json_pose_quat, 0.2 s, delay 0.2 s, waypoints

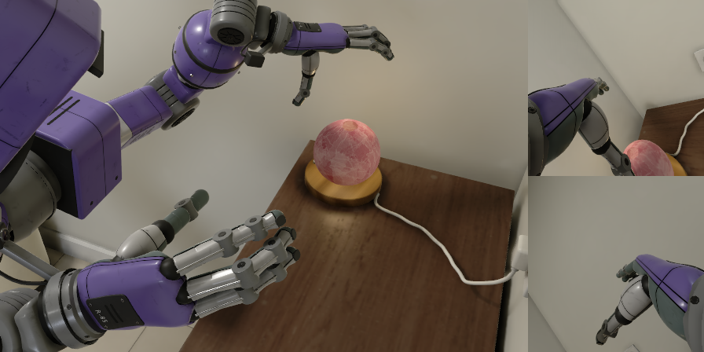R 465 16 401, 39 91 16, 82 -42 39, 96, tips 15 -12 123, 21 106 124, 4 106 125, -13 107 122. L 427 522 245, 39 25 -89, -75 -47 -46, 96, tips 15 36 106, 21 -129 107, 4 -131 108, -13 -131 104. Camera 624 -293 730, -30 71 -64, 92 39 1
{"right": {"position": [0.465, 0.016, 0.401], "rotation": [0.280, -0.460, -0.459, -0.707], "gripper": 0.096, "thumb": [0.015, -0.012, 0.123], "index": [0.021, 0.106, 0.124], "middle": [0.004, 0.106, 0.125], "ring": [-0.013, 0.107, 0.122]}, "left": {"position": [0.427, 0.522, 0.245], "rotation": [0.208, -0.851, 0.468, -0.116], "gripper": 0.096, "thumb": [0.015, 0.036, 0.106], "index": [0.021, -0.129, 0.107], "middle": [0.004, -0.131, 0.108], "ring": [-0.013, -0.131, 0.104]}}

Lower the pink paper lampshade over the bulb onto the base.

{"done": true}
